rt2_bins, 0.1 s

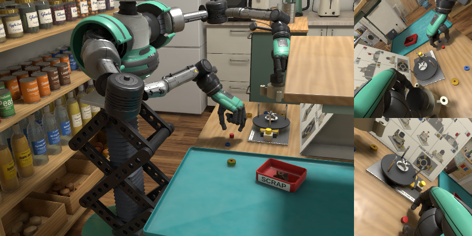R 453 -104 39, 1 -1 -100, 100 1 1, 23, tips 15 20 124, 15 73 126, 7 43 74, -10 40 66, -21 39 60. L 566 145 150, 0 0 -100, -27 96 0, 27, tips 15 -17 124, 14 -74 125, 6 -45 63, -10 -43 56, -22 -42 51. Base. Camera 685 -1207 558, -33 86 -39, 94 34 -5

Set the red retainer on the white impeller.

0 128 128 126 128 128 128 201 128 131 128 128 126 128 128 128 128 128 128 128 128 128 128 128 128 128 128 128 128 222 128 129 128 128 127 129 128 128 128 128 128 128 128 128 128 128 128 128
